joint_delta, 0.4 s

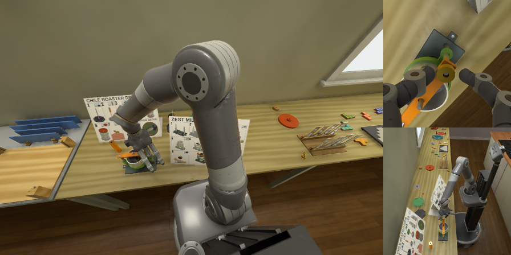R joints -9 20 34 118 -30 54 -166, 415 284 177, 0 -1 -100, -92 -40 1, 34, tips 0 -30 176, 30 124 157, 0 28 178, -30 124 157. Torso joints 861. Base. Head -16 52. Camera 12 136 826, 60 -17 -78, -28 -96 0

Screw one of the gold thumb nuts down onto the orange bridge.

R501500500500500500500491t500505500m500496500r500500500 B500500500 E500500
